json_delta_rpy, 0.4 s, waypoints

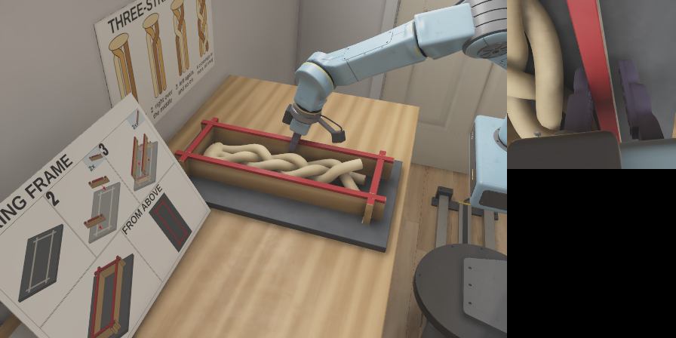R 609 279 60, 24 0 -97, 0 -100 0, 22. Base. Camera 389 1152 687, 27 -74 -62, -94 -35 0

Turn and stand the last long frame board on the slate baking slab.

{"arm": {"position": {"x": -0.2, "y": 1.5, "z": 3.3}, "grip": 0.29}}
